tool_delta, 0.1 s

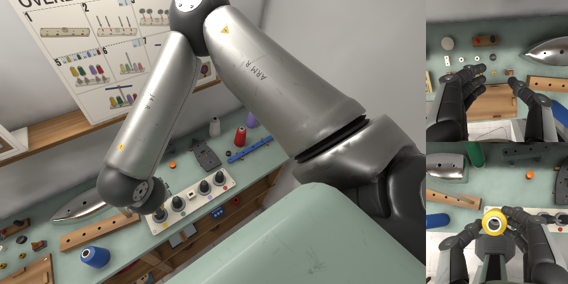R -189 566 235, -25 90 35, 77 -3 63, 41, tips 0 -34 145, 23 17 147, 0 25 146, -23 17 147. L -641 602 115, -12 95 27, 91 0 41, 39, tips 0 29 145, 23 -28 146, 0 -28 146, -23 -28 147. Base. Camera 753, 0 78 63, 100 0 0

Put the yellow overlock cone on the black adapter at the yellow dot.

R493500512500500500485t500510498i500495499m500495499r500494498 L500500500500500500501t500500500i500500500m500500500r500501500 B500500500
